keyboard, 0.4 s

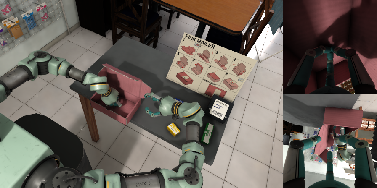R 101 803 564, -69 49 54, -71 -31 -63, 57, tips 0 -36 147, 32 18 147, -32 18 147. L -68 938 632, 33 93 16, 15 -22 96, 1, tips 0 11 147, 6 -2 144, -8 -3 145. Base. Camera 1753, 6 80 60, 100 -7 0

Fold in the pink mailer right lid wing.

R> a16 f4 w36 i1 j1 L> z16 thumb 0 1 0 index 3 -3 1 middle -1 -2 1
